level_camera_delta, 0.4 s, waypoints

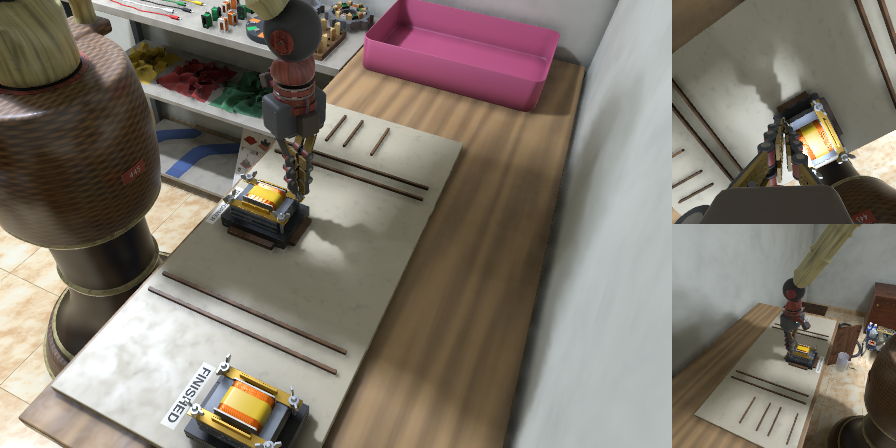R -45 590 668, 0 100 -1, -80 0 -60, 2. Base. Camera 692, 3 72 69, 100 -4 0

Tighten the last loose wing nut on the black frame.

R505501502501589500498 B500500500
